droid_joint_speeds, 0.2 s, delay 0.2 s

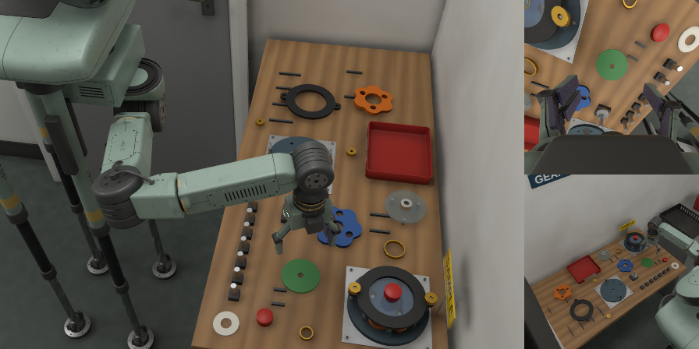R joints 82 104 -78 95 -74 101 -99, 655 -276 136, -1 0 -100, -91 -42 0, 101. Torso joints 592. Base. Camera 666 -957 1140, -10 65 -76, 99 15 0

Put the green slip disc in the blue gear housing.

[0.03, -0.18, -0.20, 0.14, -0.20, -0.19, 0.04, 0.16, 0.000, 0.000, 0.000, 0.00]
